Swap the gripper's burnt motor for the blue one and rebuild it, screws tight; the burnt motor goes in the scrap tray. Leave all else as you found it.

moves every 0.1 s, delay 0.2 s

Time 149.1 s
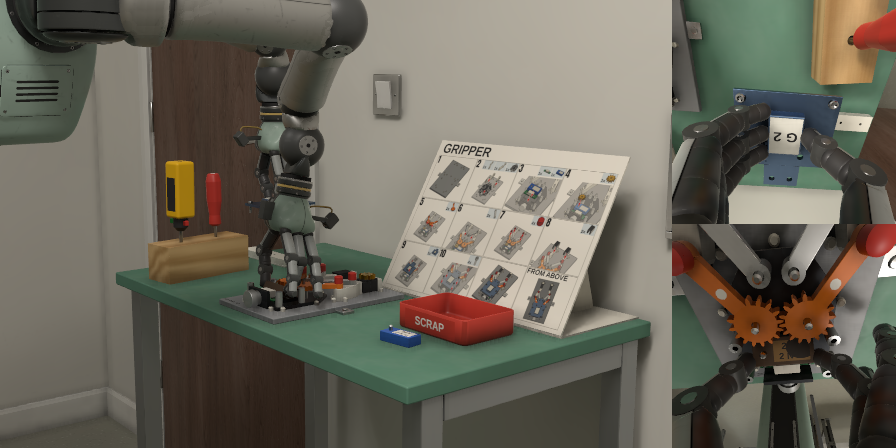C509 R477592652480597484560500420053t500464645i523585642m500534647r477578645e499486598 L472565727500600500439500579029t500525645i523479647m500478646r477478646e403465710

R501496500490500513500i500496502
R499495499492500511500e473506531
R498492499495500507500e480500522
R498489498e492494509
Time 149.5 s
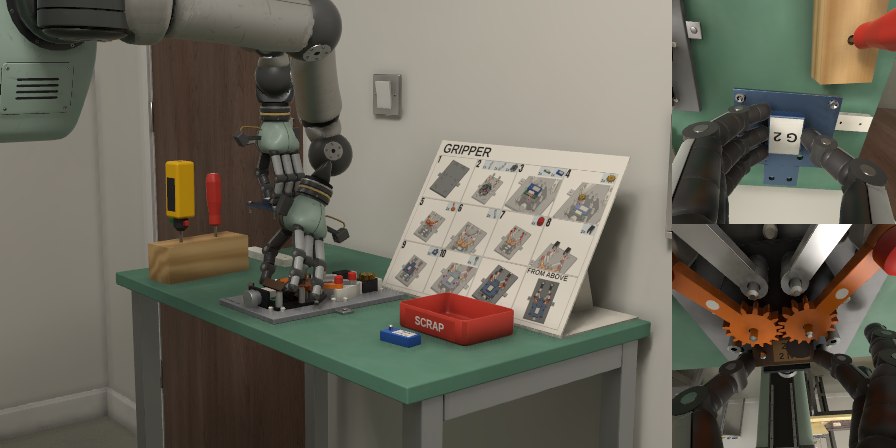C509 R477591653461587470560499420053t500464645i523580644m500534647r477577645e490487611 L472565727500600500439500579029t500525645i523479647m500478646r477478646e403464710

R497487495501500499500
R498483494503500496500
R505477492503500494500
R514473488503499493500
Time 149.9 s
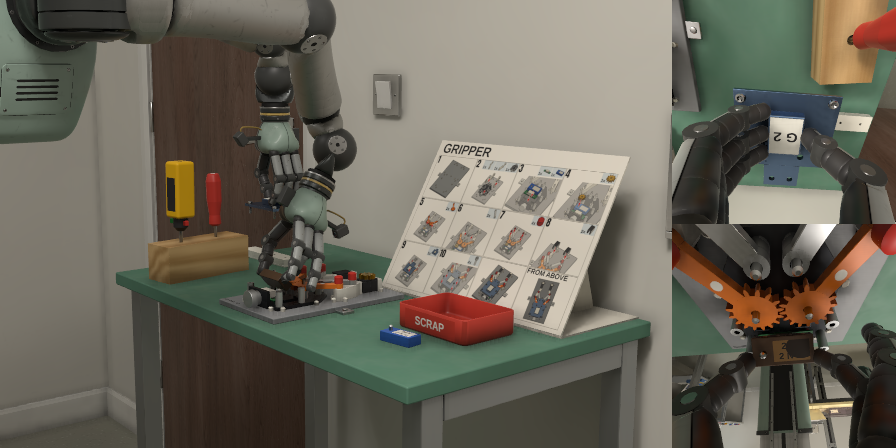C509 R476586652458585468560499420053t500464645i523578645m500534647r477577645e488485613 L471565728500600500439500579029t500525645i523479647m500478646r477478646e403465710

R531481480504499490500e517473475
R546491472504499486500
R553497467504499485500
R553498467504499485500
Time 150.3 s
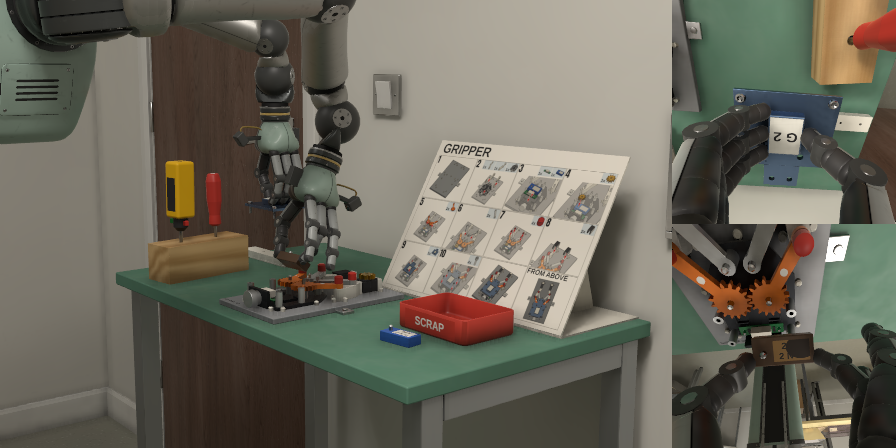C509 R487578646471592473561496421053t500464645i523578645m500534647r477577645e496474603 L471565727500600500439500579029t500525645i523479647m500478646r477478646e403465710

R553499467505499484500
R552498468505499484500
R552498468505499484500e512498464
R553498468505499484500e511502463
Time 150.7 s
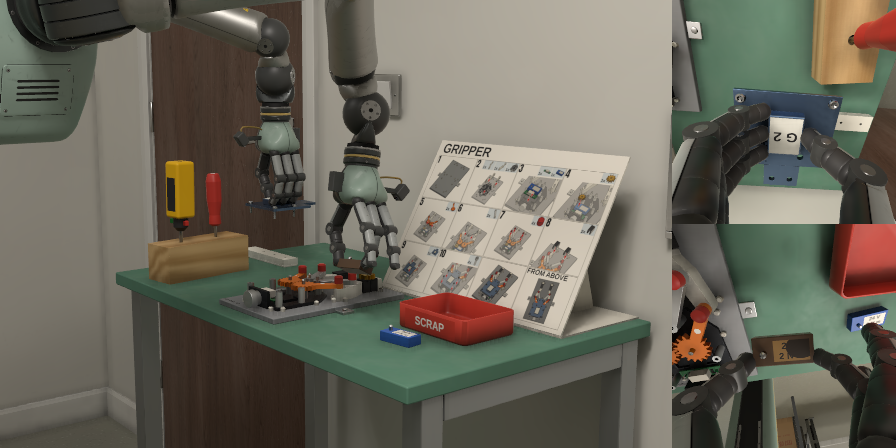C509 R511578632493598479560487421053t500464645i523578645m500534647r477577645e504467587 L472565727500600500439500579029t500525645i523479647m500478646r477478646e403465710

R554499467505499484500e510507461
R552499469505499485500e509515459
R545503472504500486500e507521464
R535508477504500488500e504518473
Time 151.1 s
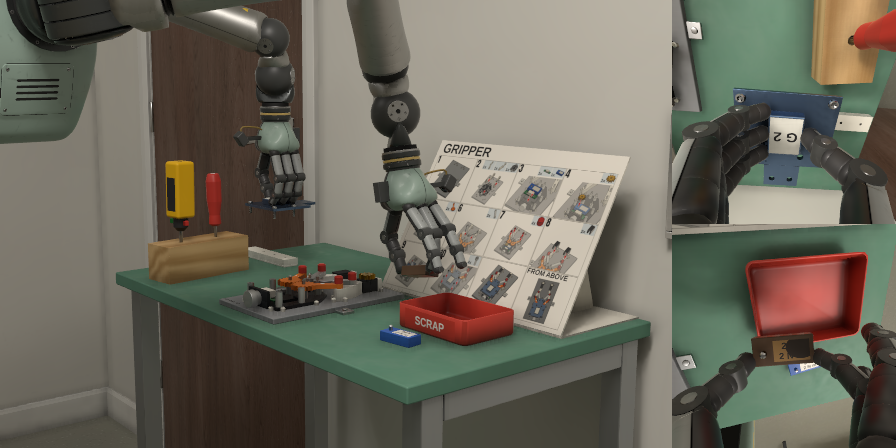C509 R535577619516598487557480421053t500464645i523578645m500534647r477577645e509467570 L472565727500600500439500579029t500525645i523479647m500478646r477478646e403465710

R519511487e502514489
R506511496e501513499
R500506501500500499500e500509502
hold
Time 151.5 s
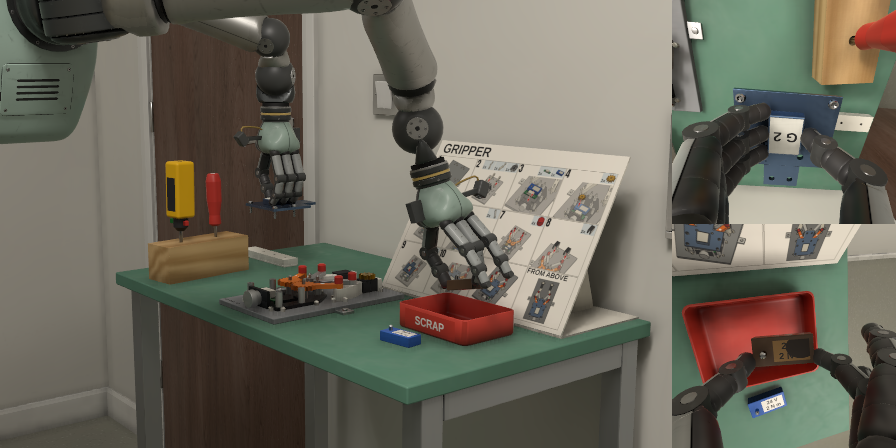C509 R549581611528596491555477420053t500464645i523578645m500534647r477577645e511473557 L472565727500600500439500579029t500525645i523479647m500478646r477478646e403465710

hold
R499498499
hold
hold
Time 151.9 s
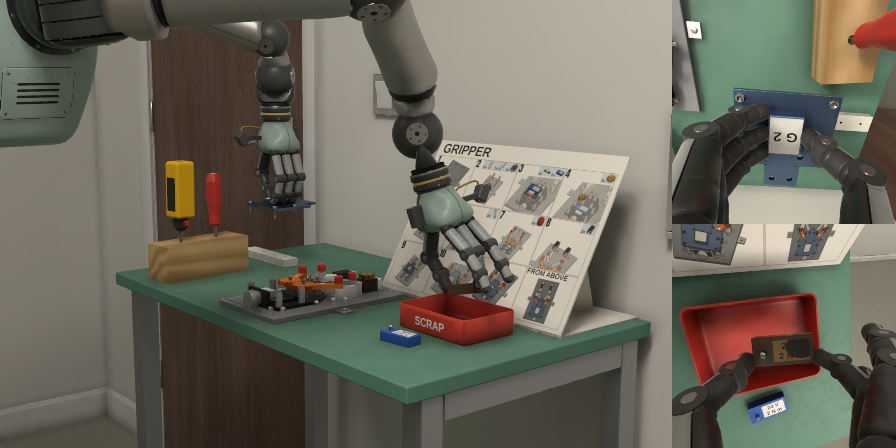C509 R549582611529595491555476420053t500464645i523578645m500534647r477577645e511475557 L472565727500600500439500579029t500525645i523479647m500478646r477478646e403465710

R498499500500499499500
R497501500501496499500
R496505500501494500500
R496512499501492500500
